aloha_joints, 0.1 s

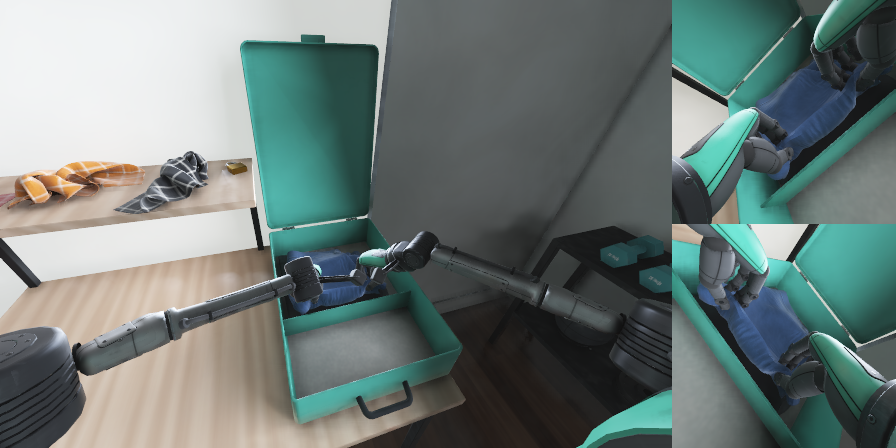R joints 44 58 -54 96 57 -44 11, 546 -256 78, 4 1 -100, 92 39 4, 4, tips 17 41 123, 21 61 126, 4 59 125, -13 54 122, -28 55 109. L joints 72 6 -92 75 31 -63 72, 544 -108 77, 5 -1 -100, -98 20 -5, 2, tips 17 -43 123, 21 -61 126, 5 -59 125, -13 -54 122, -27 -55 109. Torso joints 286. Base. Head -17 30. Camera 124 -27 599, 78 -25 -57, -29 -96 2
[1.259, 0.113, -1.604, 1.316, 0.542, -1.107, 1.261, 0.03, 0.017, -0.043, 0.123, 0.021, -0.061, 0.126, 0.005, -0.059, 0.125, -0.013, -0.054, 0.122, -0.027, -0.055, 0.109, 0.763, 1.015, -0.944, 1.672, 1.002, -0.773, 0.193, 0.04, 0.017, 0.041, 0.123, 0.021, 0.061, 0.126, 0.004, 0.059, 0.125, -0.013, 0.054, 0.122, -0.028, 0.055, 0.109, 0.286, 0.000, 0.000, 0.000, -0.296, 0.524]

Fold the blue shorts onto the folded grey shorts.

[1.258, 0.105, -1.570, 1.277, 0.668, -1.125, 1.170, 0.00, 0.019, -0.065, 0.112, 0.020, -0.043, 0.119, 0.005, -0.050, 0.121, -0.012, -0.054, 0.122, -0.027, -0.055, 0.109, 0.803, 0.984, -0.955, 1.627, 1.087, -0.876, 0.146, 0.00, 0.019, 0.066, 0.111, 0.020, 0.043, 0.119, 0.005, 0.051, 0.122, -0.013, 0.053, 0.121, -0.028, 0.055, 0.109, 0.286, 0.000, 0.000, 0.000, -0.296, 0.524]
